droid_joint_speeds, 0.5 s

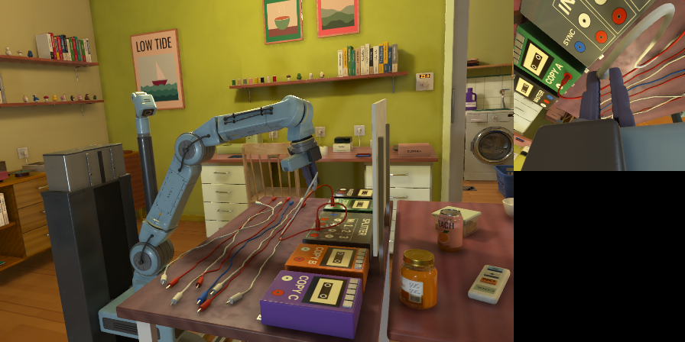R joints -4 24 -5 57 -26 104 6, 616 32 162, 22 9 -97, -59 -78 -21, 11. Torso joints 174. Base. Camera 853 -972 392, -37 91 -19, 93 36 -7

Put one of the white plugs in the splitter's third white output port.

[0.20, 0.04, -0.01, 0.01, 0.00, -0.59, -0.38, 1.00, 0.000, 0.000, 0.000, 0.000]
